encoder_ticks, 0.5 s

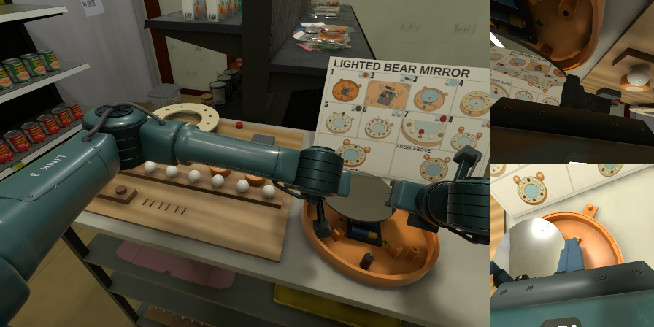R joints 109 47 -125 121 -139 57 99, 525 -183 77, 70 4 -71, -3 -100 -9, 0. L joints 84 17 -94 104 -141 82 94, 525 -10 76, 69 -6 -72, 1 100 -8, 0. Torso joints 309. Base. Head 17 39. Camera 111 25 448, 74 23 -63, 30 -96 0
3288,2577,631,3423,461,2697,3179,0,2998,2242,983,3237,440,2984,3117,0,309,0,0,2048,2244,2493

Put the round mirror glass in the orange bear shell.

3210,2679,653,3474,371,2697,3154,0,2963,2174,956,3225,396,3006,3175,3,309,0,0,2048,2243,2493
